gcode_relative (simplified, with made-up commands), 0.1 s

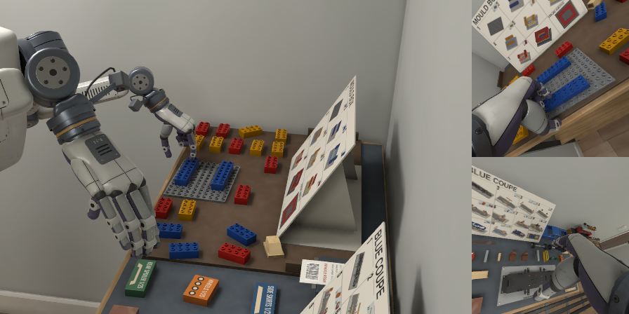R 622 -64 1223, 0 0 -100, 100 0 0, 96, tips 15 -12 123, 21 106 124, 4 106 125, -13 107 122, -28 104 102. L 109 588 917, 1 1 -100, -89 -46 -1, 30, tips 15 -17 124, 16 -80 127, 7 -43 74, -10 -40 66, -21 -39 60. Base. Camera 1239 -588 1742, -56 70 -45, 77 63 2

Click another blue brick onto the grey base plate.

T2 G91 G1 X10.7 Y-10.1 Z2.9 A0.0 B-0.2 C-2.6 S29.8
T2 M100 (index) -0.5 2.3 -1.1
